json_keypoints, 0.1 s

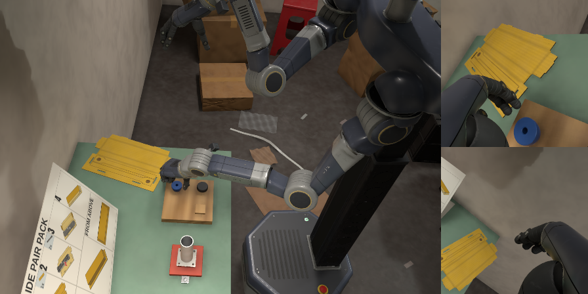R 541 -117 519, 0 0 -100, 100 0 0, 96, tips 15 -12 123, 21 106 124, 4 106 125, -13 107 122, -28 104 102. L 572 24 66, -1 0 -100, -75 66 0, 55, tips 15 -11 125, 24 -81 126, 6 -81 125, -10 -40 66, -21 -39 60. Base. Camera 546 842 1173, -9 -66 -75, -100 6 7
{"right": {"points": [541.7, -116.6, 638.9, 483.5, -116.8, 519.0, 599.5, -116.8, 518.8], "thumb": [14.9, -12.0, 123.1], "index": [21.1, 105.7, 124.2], "middle": [3.9, 106.3, 125.3], "ring": [-12.6, 106.7, 121.6], "little": [-28.2, 104.4, 102.2]}, "left": {"points": [572.5, 24.2, 186.1, 543.5, 48.7, 66.3, 600.2, -0.6, 66.0], "thumb": [15.0, -11.0, 124.8], "index": [23.6, -81.2, 125.7], "middle": [6.1, -81.0, 125.4], "ring": [-9.6, -40.1, 65.8], "little": [-21.5, -38.9, 59.6]}, "base": [0.0, 0.0, 0.000]}

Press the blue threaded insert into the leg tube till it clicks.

{"right": {"points": [541.9, -116.4, 638.9, 483.6, -116.6, 519.1, 599.6, -116.7, 518.8]}, "left": {"points": [571.6, 24.1, 173.3, 550.0, 43.1, 53.4, 593.2, 6.1, 53.3], "thumb": [15.0, -21.0, 124.8], "index": [23.6, -69.2, 125.7], "middle": [6.1, -69.0, 125.4], "ring": [-9.6, -40.0, 65.8], "little": [-21.2, -39.0, 59.2]}}
